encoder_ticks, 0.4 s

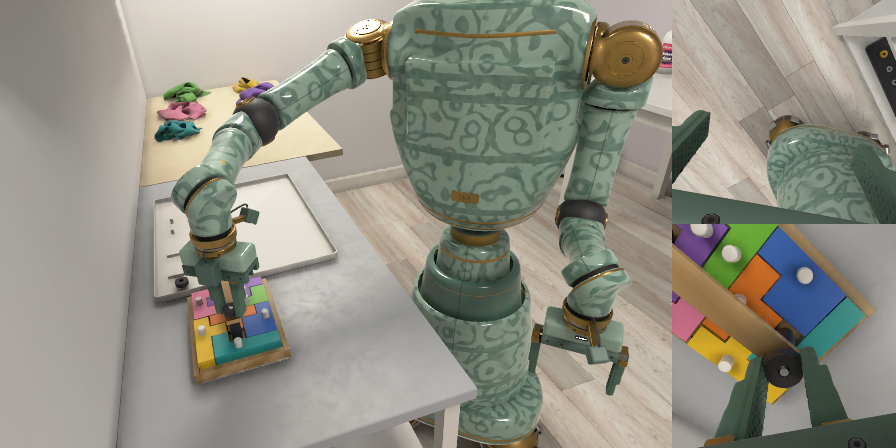R joints 80 30 -70 58 -145 109 160, 621 -274 864, 0 0 -100, -18 98 0, 27. L joints 11 -3 5 105 48 -136 45, 401 254 709, 0 0 -100, 0 -100 0, 110. Torso joints 293. Base. Camera 1073 196 1373, -75 -42 -51, -45 89 -7
2953,2386,1253,2709,402,3283,3873,27,2178,2011,2105,3243,2592,495,2565,110,293,0,0,2048

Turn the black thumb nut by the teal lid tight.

2991,2396,1166,2710,493,3230,3354,37,2179,2011,2105,3243,2592,495,2565,110,293,0,0,2048
